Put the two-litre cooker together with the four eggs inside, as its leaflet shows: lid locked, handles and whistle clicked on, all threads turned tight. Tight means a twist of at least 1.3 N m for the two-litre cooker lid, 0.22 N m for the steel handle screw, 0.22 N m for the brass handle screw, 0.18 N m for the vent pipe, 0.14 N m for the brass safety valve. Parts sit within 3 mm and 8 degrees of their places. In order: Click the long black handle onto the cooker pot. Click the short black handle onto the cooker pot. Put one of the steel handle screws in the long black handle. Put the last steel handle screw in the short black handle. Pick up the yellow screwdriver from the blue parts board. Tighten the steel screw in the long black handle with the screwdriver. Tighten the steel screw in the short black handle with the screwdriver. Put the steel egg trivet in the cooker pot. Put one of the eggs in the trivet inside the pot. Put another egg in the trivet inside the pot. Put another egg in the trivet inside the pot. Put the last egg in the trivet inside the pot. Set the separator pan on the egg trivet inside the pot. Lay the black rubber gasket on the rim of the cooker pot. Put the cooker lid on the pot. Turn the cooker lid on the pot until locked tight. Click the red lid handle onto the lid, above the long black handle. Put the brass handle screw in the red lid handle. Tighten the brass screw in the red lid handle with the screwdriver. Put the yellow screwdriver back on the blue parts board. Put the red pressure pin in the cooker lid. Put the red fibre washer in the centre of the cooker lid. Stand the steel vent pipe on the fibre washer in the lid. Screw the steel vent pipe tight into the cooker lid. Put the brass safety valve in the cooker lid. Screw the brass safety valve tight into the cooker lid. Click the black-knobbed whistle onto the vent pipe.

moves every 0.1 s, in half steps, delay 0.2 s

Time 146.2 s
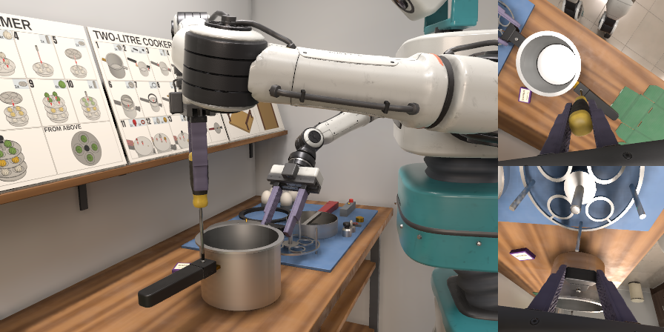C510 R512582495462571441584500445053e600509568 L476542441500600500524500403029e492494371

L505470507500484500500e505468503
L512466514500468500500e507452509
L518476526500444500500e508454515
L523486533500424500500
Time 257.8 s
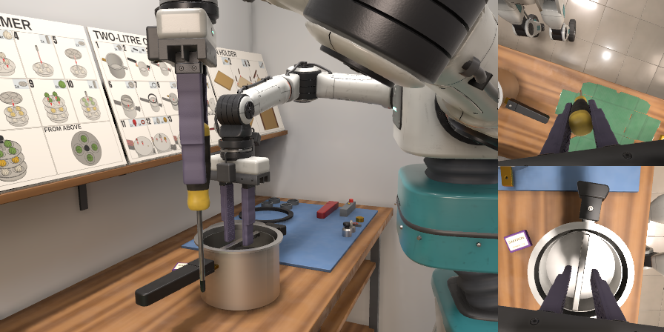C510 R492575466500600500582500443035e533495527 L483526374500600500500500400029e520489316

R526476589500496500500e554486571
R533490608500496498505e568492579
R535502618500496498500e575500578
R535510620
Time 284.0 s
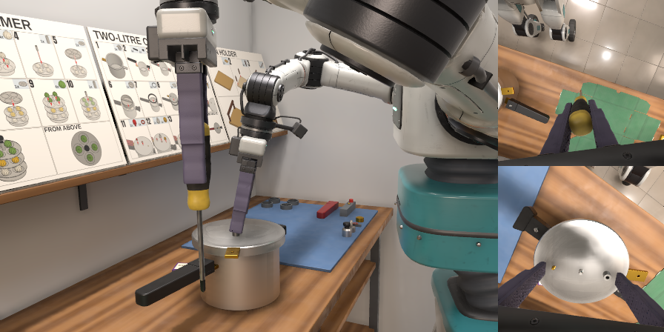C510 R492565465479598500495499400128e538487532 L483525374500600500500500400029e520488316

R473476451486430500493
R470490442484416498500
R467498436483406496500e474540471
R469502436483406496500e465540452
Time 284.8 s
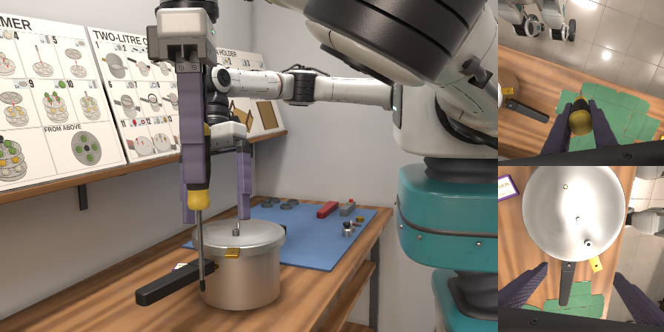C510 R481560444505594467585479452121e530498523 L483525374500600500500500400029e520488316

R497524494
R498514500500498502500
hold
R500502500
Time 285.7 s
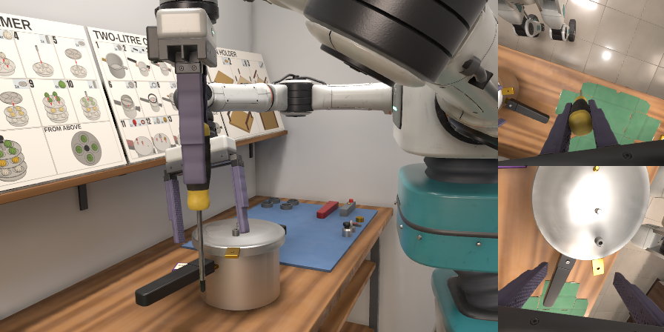C510 R480566441512594467592477468121e527504515 L483525374500600500500500400029e520488316

R500532488504500501500
R502534488e499508490
R503532490e499508494
R503524492
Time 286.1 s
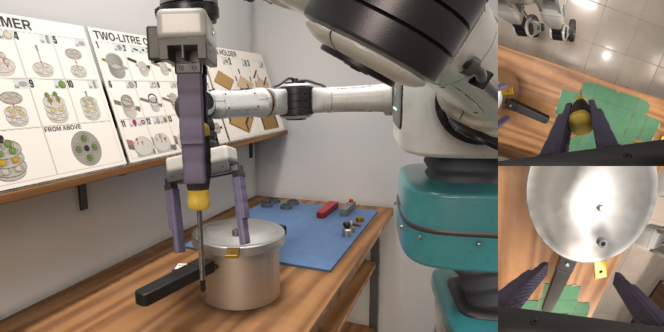C510 R480571439511594468592479467121e526507513 L483525374500600500500500400029e520488316

R501514496
R500506498
R500502500
hold
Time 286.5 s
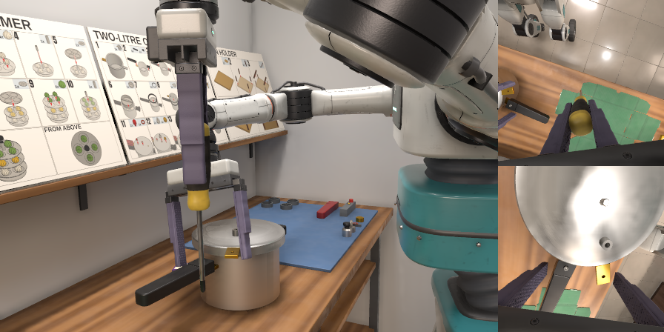C510 R481576437511594469592479467121e526508512 L483526374500600500500500400029e520489316

R500500500500500500485
hold
hold
hold
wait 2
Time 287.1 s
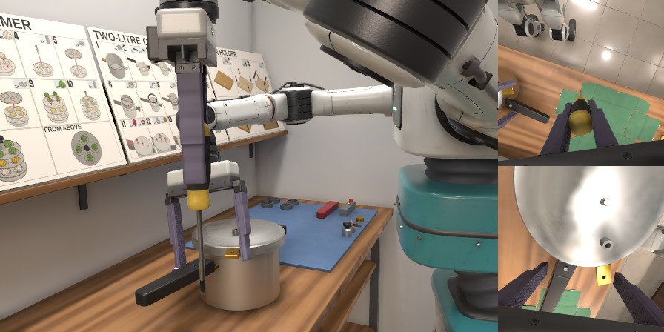C510 R481576437511594469592479467112e526509512 L483525374500600500500500400029e520489316

R498500502500502500477
R496500503500504500500
R495502505500508500488
R491502505500510500500
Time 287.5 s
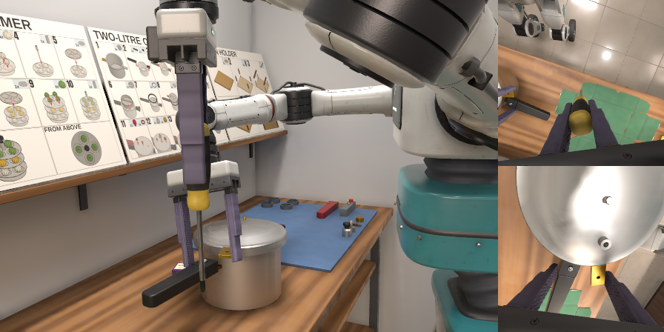C510 R481576437511594469592479467083e526509512 L483526374500600500500500400029e520489316

R489502506500510498490
R487502506499510496500
R491502505497510496489
R491502505497510494500
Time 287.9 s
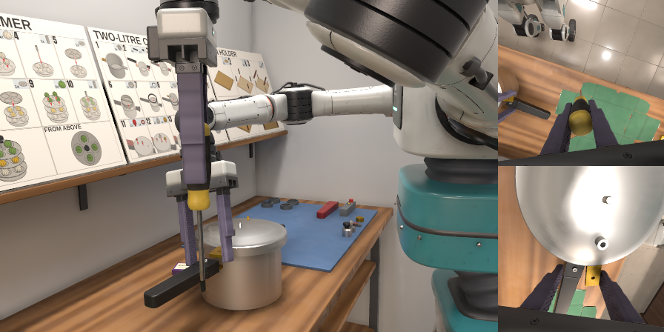C510 R479576438509594468589477461065e526509512 L483525374500600500500500400029e520489316

R493502505497510494490
R491502507497510494500
R493504507497510494492
R491504507497512492500
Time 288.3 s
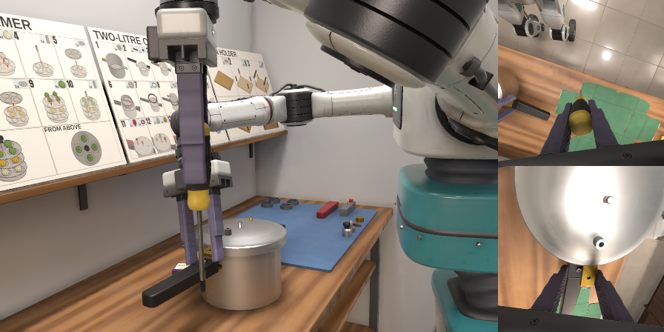C510 R477576438510593465585473455048e526510512 L483525374500600500500500400029e520489316

R491502507497512492500
R491502509497512494500
R493502507497510496500
hold
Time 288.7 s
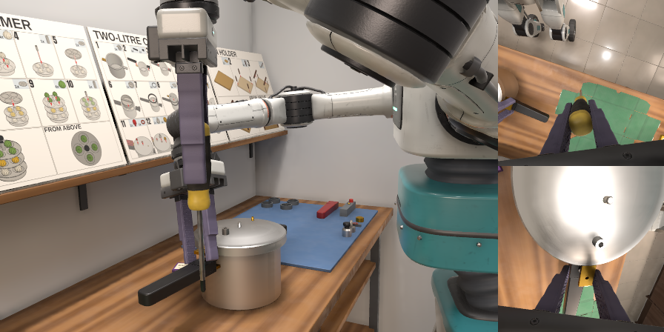C510 R475576440511592462580469449042e526511512 L483526374500600500500500400029e520489316

hold
hold
R498506502502502498495
R500508500
hold
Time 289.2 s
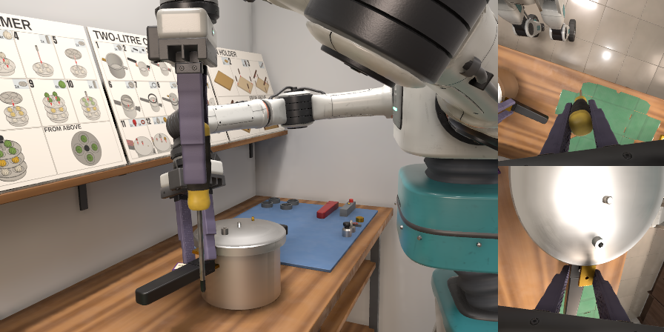C510 R474576440511591461579468447042e526511513 L483525374500600500500500400029e520489316

R502506500500502498495
hold
R502506500500500498495
hold
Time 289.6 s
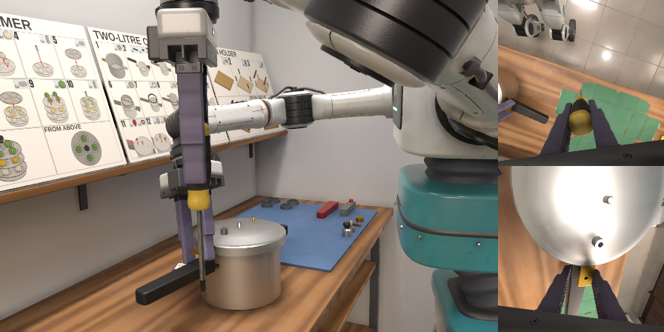C510 R474577440511591461578468446039e526511513 L483525374500600500500500400029e520489316

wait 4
R500500500500500500500
hold
hold
hold
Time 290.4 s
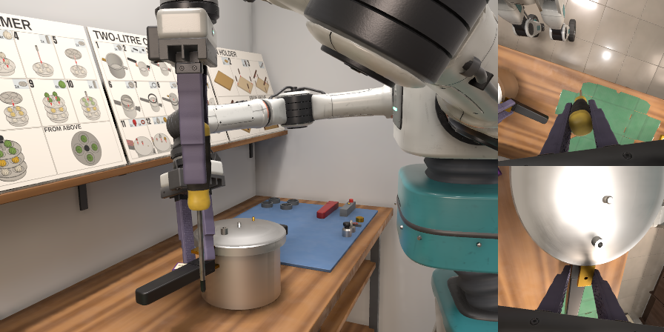C510 R474577440510592461578469446038e526511513 L483526374500600500500500400029e520489316

hold
R500500500500500500500
hold
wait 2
R500500500500500498515
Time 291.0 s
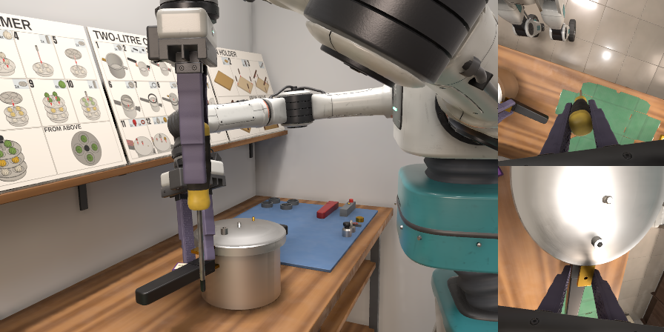C510 R474577440509592462579470446038e526511513 L483525374500600500500500400029e520489316

hold
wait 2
R502500500498500498500
hold
R500500500
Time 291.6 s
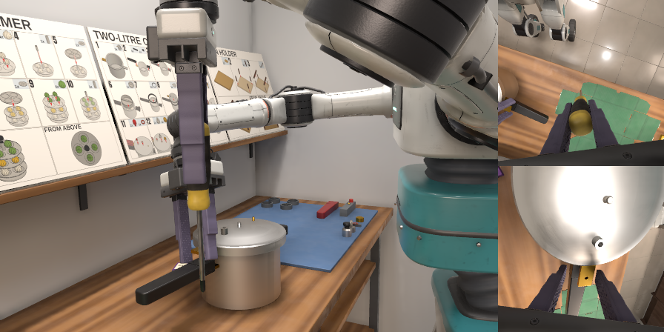C510 R474577441509592462578470446053e526511513 L483525374500600500500500400029e520489316

hold
hold
R501492504500500498500
R499480508
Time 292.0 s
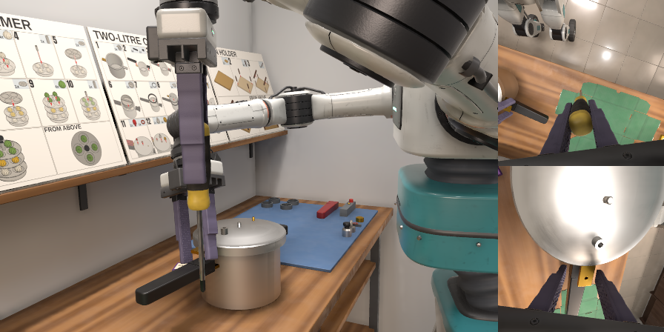C510 R474577440510592461578469446053e526511513 L483525374500600500500500400029e520489316

R496456515500500498500
R497436525
R507432539
R522438554502498502500
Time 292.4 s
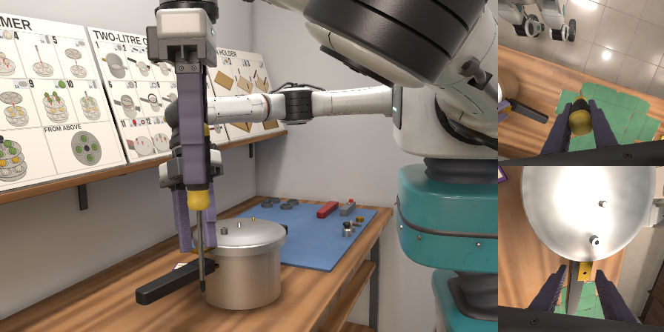C510 R474570443511591461578468446053e526509514 L483526374500600500500500400029e520489316

R537458576504498501500e532472572
R549478594506498499500e546478586
R559492607506496501500e557488593
R562500615508496501493e565498590
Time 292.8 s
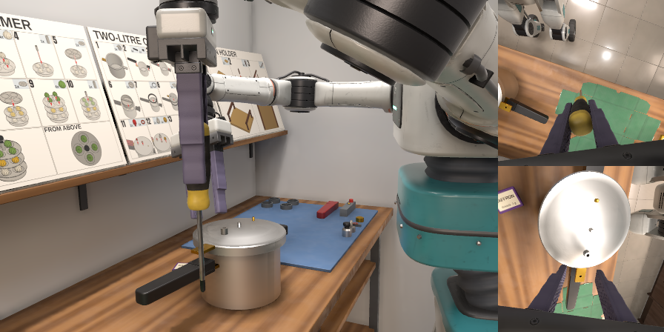C510 R479558457510592463579470446053e531503525 L483525374500600500500500400029e520488316

R563502617508496501500e570500583
R564502614508496499500e573500575
R564506614508496499500e576498566
R562510615508496501500e585502563
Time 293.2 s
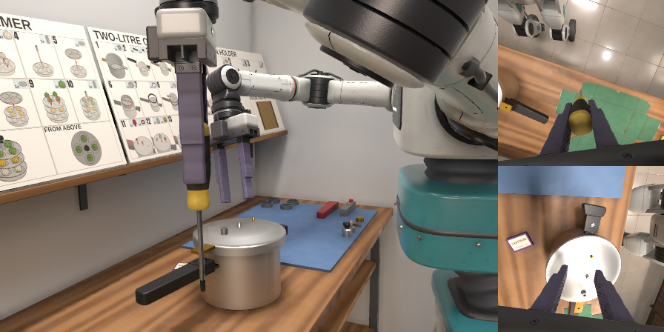C510 R493558481509594468580474446046e545501545 L483525374500600500500500400029e520489316

R562516615508496501500e586506555
R562520615508496499500e587506546
R562524613508496499500
R562526611508496501500
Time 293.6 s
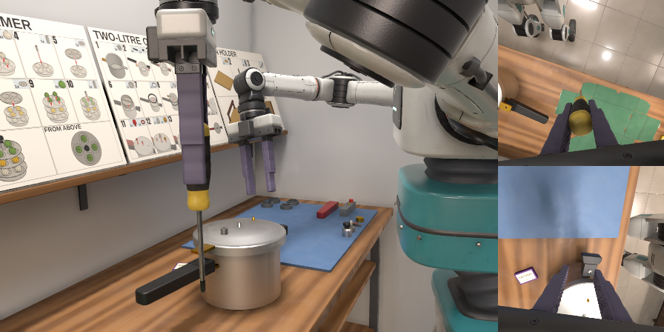C510 R506560506508596474582479447046e564501559 L483525374500600500500500400029e520489316

R562528611508496501500
R562528613508496501500
R562526613508496501500
R562526611508496501500
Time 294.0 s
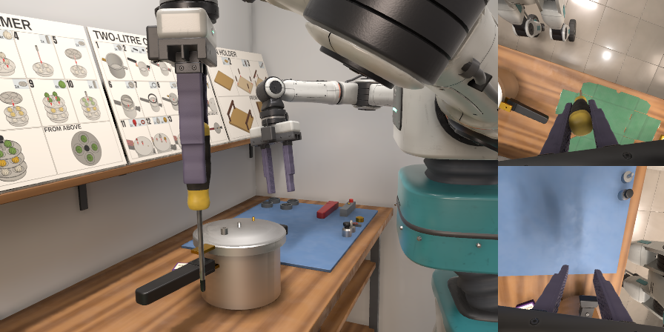C510 R520566530508598479584482448046e584504566 L483525374500600500500500400029e520489316

R560526611508496503500
R560526613508496503500
R560526613508496503500
R560526611508498501500
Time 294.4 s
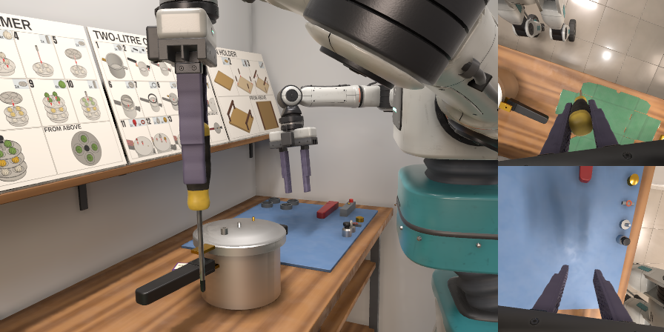C510 R533572555506599485586487450046e602506568 L483525374500600500500500400029e520489316

R560526611508498501500
R560526613508496503500
R562528611508496503500
R560526611508496503500
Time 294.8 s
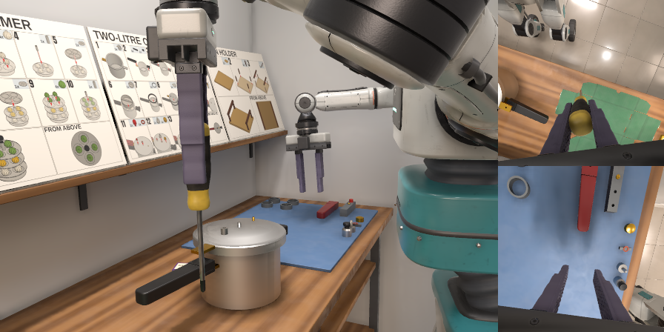C510 R547577579505599490587490452046e614506567 L483526374500600500500500400029e520489316

R560526611508496503500
R559526609508496503500
R554524601508498503500
R547520588506498501500
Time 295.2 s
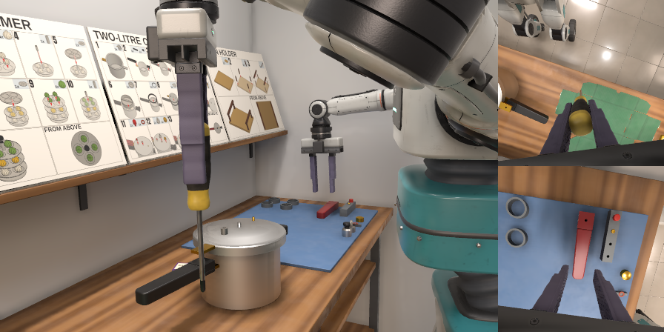C510 R560583604503600495589495454046e620505566 L483526374500600500500500400029e520489316

R533514562506498501500
R517510536
R506504517
hold
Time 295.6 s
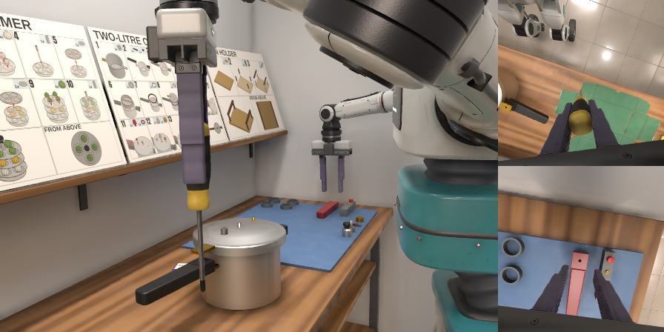C510 R569587620502600499589498455046e618506566 L483525374500600500500500400029e520489316

hold
hold
R498508500
R498518500
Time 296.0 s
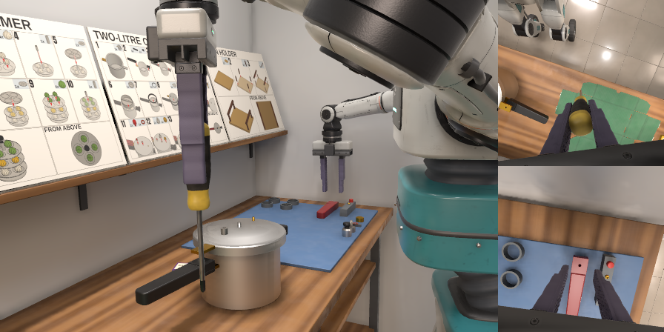C510 R570587622502600499589498455046e617506566 L483525374500600500500500400029e520489316

R498530498500500502500
R498536500
R496538501502502502500
R498536500502502502500
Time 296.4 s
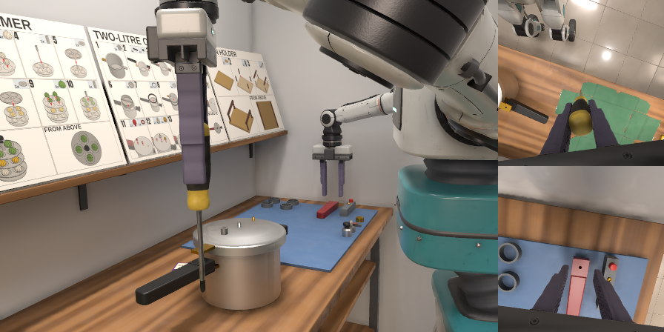C510 R569592621501600499589499455046e616507566 L483525374500600500500500400029e520489316

R498528498500500502500
R500522500
R500516500
R500510500
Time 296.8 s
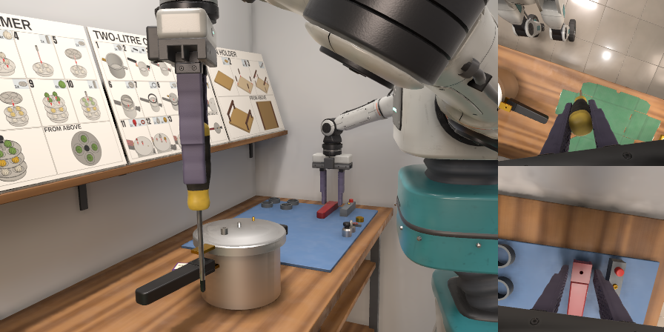C510 R569599621500600500589500454046e615508567 L483525374500600500500500400029e520489316

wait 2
R500500500500500500460
R500500502500500500460
R500500502500500500460
hold
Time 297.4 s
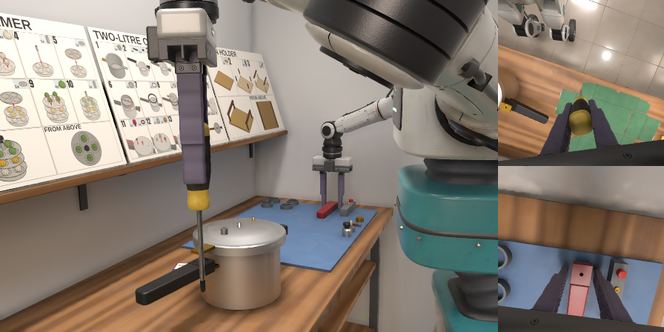C510 R569601621500600500589500454046e614508567 L483525374500600500500500400029e520489316

R500500500500500500490
R500500500500500500490
R500500500500500500490
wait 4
R500490500
R500476498
R497456492
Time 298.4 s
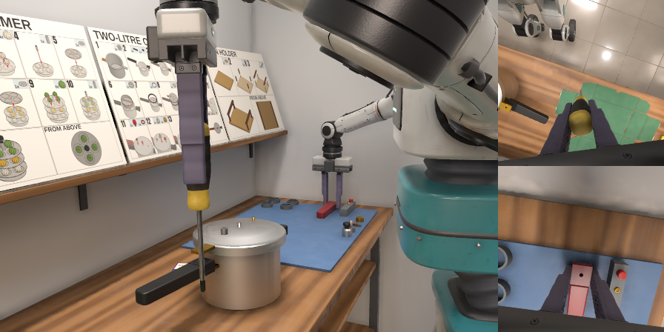C510 R569601622500600500589500454033e614508567 L483525374500600500500500400029e520489316

R492440483
R478434461
R467438436
R456450413498502500500
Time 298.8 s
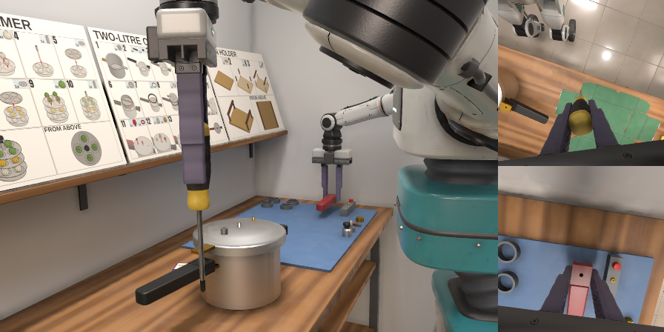C510 R568592620500600501589500455033e618506566 L483525374500600500500500400029e520489316

R448460398498504500500
R444466391
R442468389
R442468389496502501500
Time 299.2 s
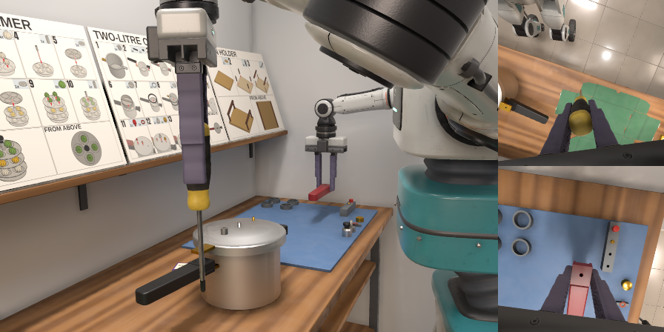C510 R559581602500600501588501453033e624504564 L483525374500600500500500400029e520489316

R442468389496504501500
R440468387
R440468387498502498500
R442468389498502498500
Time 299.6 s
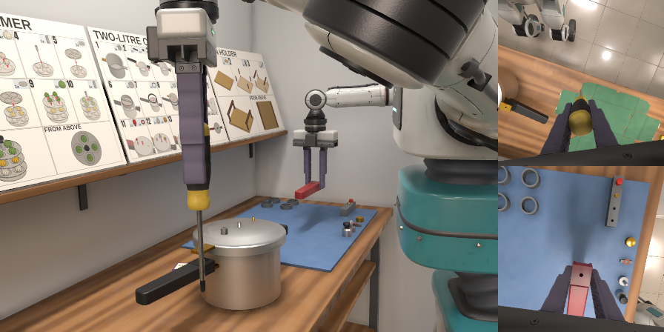C510 R547574579500600501587501452033e621504565 L483525374500600500500500400029e520489316

R442466389498502500500e429504510 Le500502500
R442466389
R442466391498502500500
R442470389498504500500
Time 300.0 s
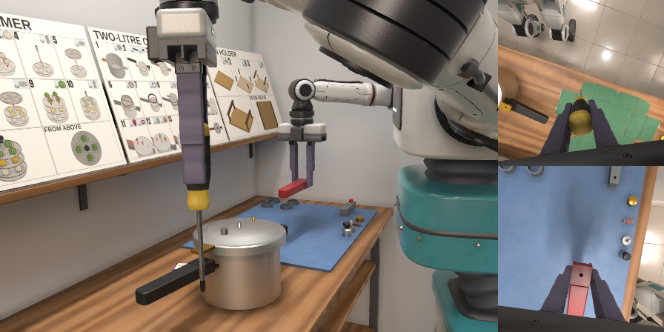C510 R534566554500600501587500450033e607506568 L483525374500600500500500400029e520489316

R442470389
R442474389498502500500
R442480389e389490469
R442486389498502500500e391486457 Le504496497
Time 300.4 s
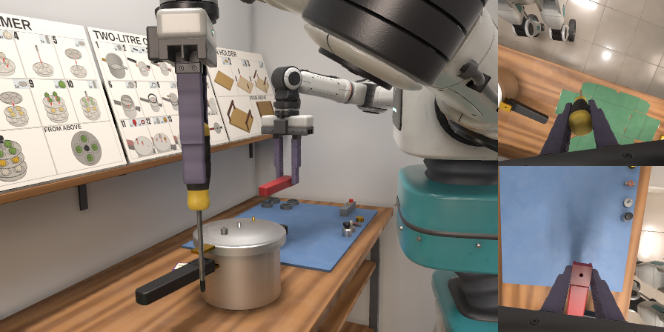C510 R521559530500600501586501449033e585506566 L483525374500600500500500400029e520489316

R442490387e394486446
R440492387498502502500
R440494387498504502500
R440494387
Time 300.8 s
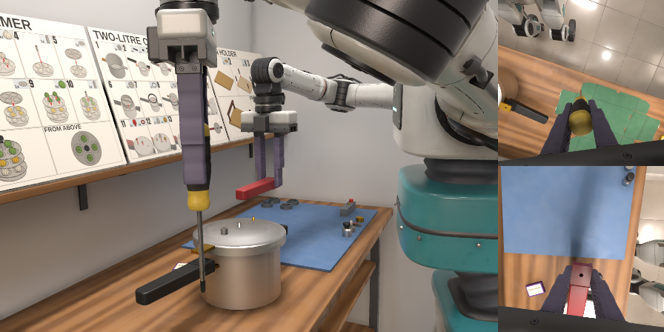C510 R509556506501600501585500447033e560504557 L483526374500600500500500400029e520488316

R440494387
R440494387498502502500
R442494387
R440494387500502502500e445480393
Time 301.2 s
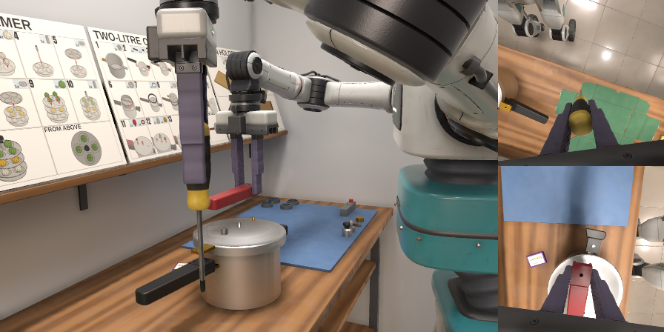C510 R495555481501600501584500446033e540502539 L483525374500600500500500400029e520488316

R440494389500502502500
R445492397498502502500
R451494412
R463496440499502504500
